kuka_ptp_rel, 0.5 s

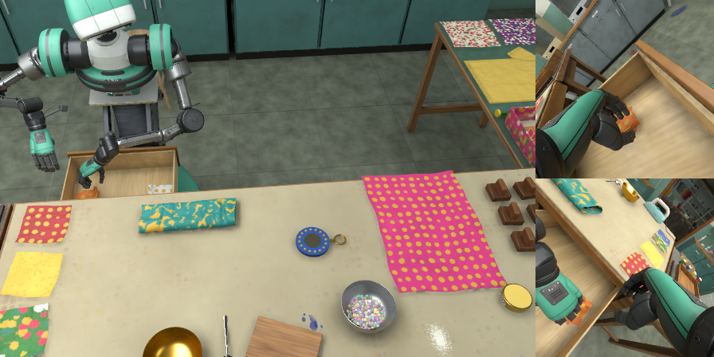R joints 39 65 -27 134 56 -79 37, 446 -204 943, 0 0 -100, 97 26 0, 32, tips 15 23 124, 21 70 126, 4 71 125, -13 72 122, -28 73 109. L joints 48 18 -67 100 56 -64 -26, 380 -113 758, 5 0 -100, 1 100 0, 30, tips 15 -24 124, 21 -69 126, 4 -69 125, -12 -70 122, -27 -72 109. Torso joints 224. Base. Camera 1759 421 2270, -66 8 -75, 10 99 1

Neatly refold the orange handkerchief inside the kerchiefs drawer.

R: GRIP(32.3)
L: PTP_REL {A1 -2.01, A2 -0.28, A3 -2.68, A4 -0.54, A5 -7.41, A6 4.47, A7 0.24}
